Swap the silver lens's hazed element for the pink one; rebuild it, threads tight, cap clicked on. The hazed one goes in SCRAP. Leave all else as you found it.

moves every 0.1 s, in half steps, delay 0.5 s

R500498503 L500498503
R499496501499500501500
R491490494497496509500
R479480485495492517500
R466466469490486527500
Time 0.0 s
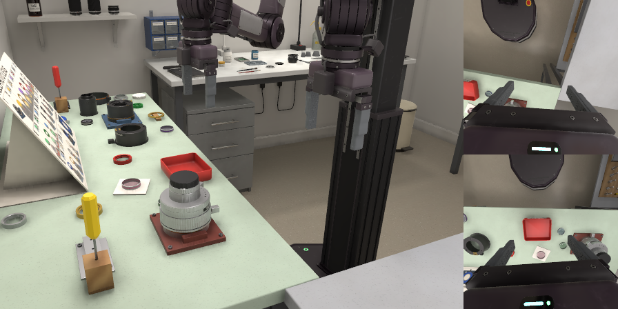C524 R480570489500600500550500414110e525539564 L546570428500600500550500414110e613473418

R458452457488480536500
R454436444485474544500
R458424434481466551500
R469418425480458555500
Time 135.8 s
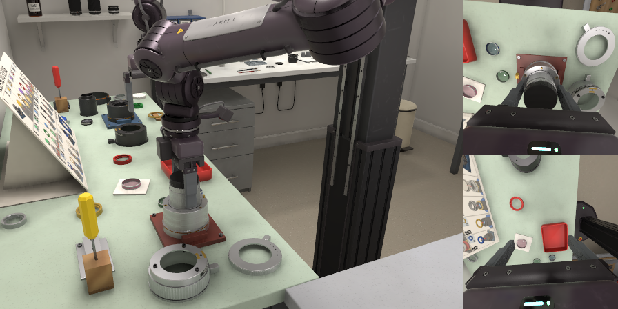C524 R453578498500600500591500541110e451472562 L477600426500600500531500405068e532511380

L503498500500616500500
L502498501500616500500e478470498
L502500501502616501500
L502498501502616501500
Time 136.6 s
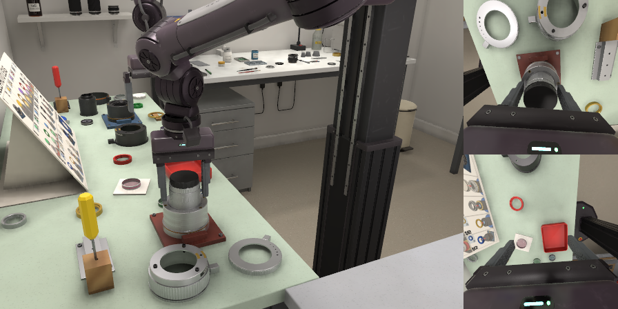C524 R453578498500600500591500541110e451472562 L477600426500600500401500490068e525500378

L502498501500616500500
L503498500500618500500
L503498500500616500500e475464513
L502498501500616500500
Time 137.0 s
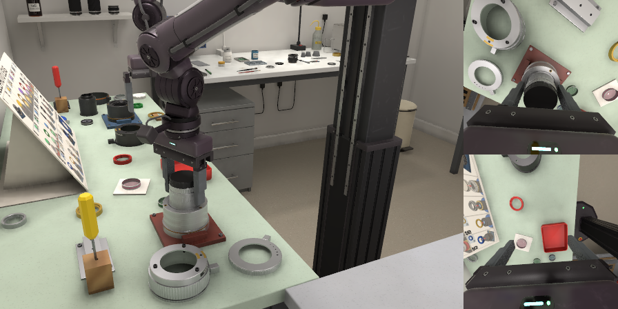C524 R453578498500600500591500541110e451472562 L477600426500600500430500571068e521494378

L503498500500608500472
L503498500500566500500
L503498500500522500500
L503500500
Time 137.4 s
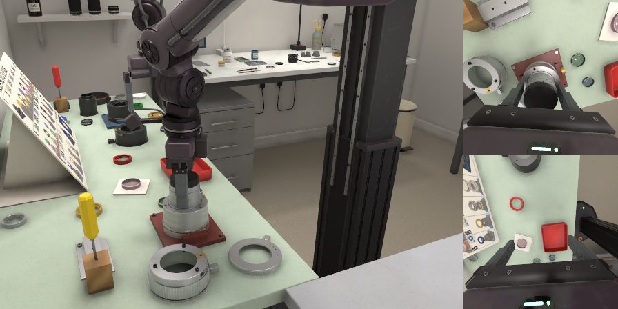C524 R453578498500600500591500541110e451472562 L477600426500600500512500599068e516487379

L503500500
hold
L503500500502492501500
L503500500502450501500e521532486
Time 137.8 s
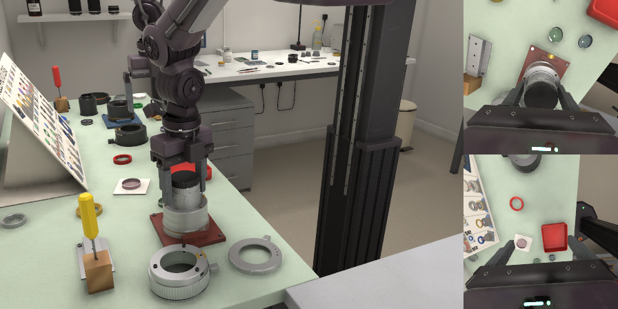C524 R453578498500600500591500541110e451472562 L477600426500600500575500566068e512481382

L503500500500406500500
L503500500500386500500
L503500500500382500500
L503500500500384500500
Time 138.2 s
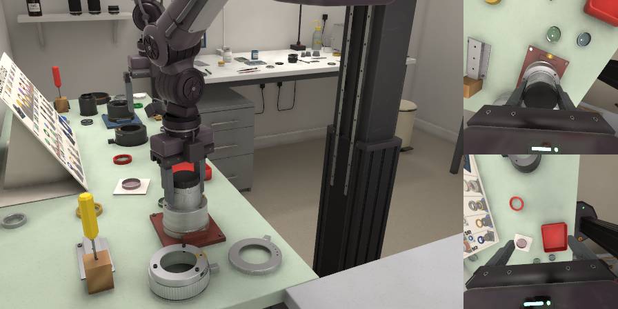C524 R453578498500600500591500541110e451472562 L477600426500600500576500565058e512481382

L503500500500384500500
L503500500500384500500
L503500500500384500500
L501500498500384500500e509518502
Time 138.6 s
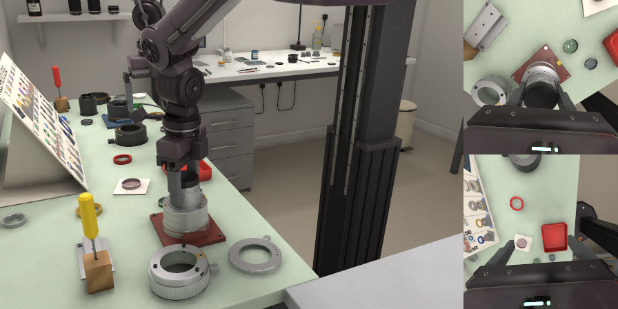C524 R453578498500600500591500541110e451472562 L477600426500600500527500596058e517488379

L501500498500384500500
L501500498500382500500
L500500500500382500500e513524503
L500500500500384500500
